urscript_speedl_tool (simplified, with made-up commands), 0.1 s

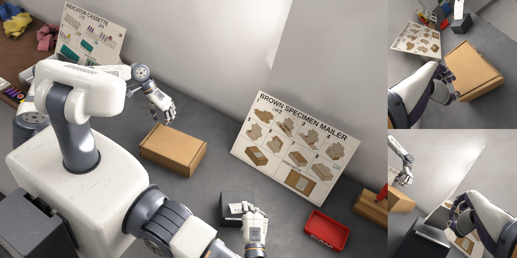R 232 985 569, 1 47 88, 0 -88 47, 0, tips 18 39 106, 21 50 107, 6 45 63, -10 43 56, -22 42 51. L -74 1003 980, 0 100 0, -89 0 45, 31, tips 15 -24 124, 21 -70 125, 4 -70 125, -12 -71 121, -27 -73 109. Base. Camera 1134, 5 73 68, 100 -6 0

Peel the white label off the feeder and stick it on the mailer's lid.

right: speedl(in_tool([0.110, 0.098, 0.120, 0.02, -0.22, 0.13]), a=5)
right: rq_move(255)
right: set_thumb([0.000, 0.000, 0.000])
right: set_index([0.000, 0.000, 0.000])
right: set_middle([0.000, 0.000, 0.000])
right: set_ring([0.000, 0.000, 0.000])
right: set_little([0.000, 0.000, 0.000])
left: speedl(in_tool([0.000, 0.000, 0.000, 0.00, 0.00, 0.00]), a=5)
left: rq_move(171)
left: set_thumb([0.000, 0.000, 0.000])
left: set_index([0.000, 0.000, 0.000])
left: set_middle([0.000, 0.000, 0.000])
left: set_ring([0.000, 0.000, 0.000])
left: set_little([0.000, 0.000, 0.000])
set_base([0.000, 0.000, 0.00])
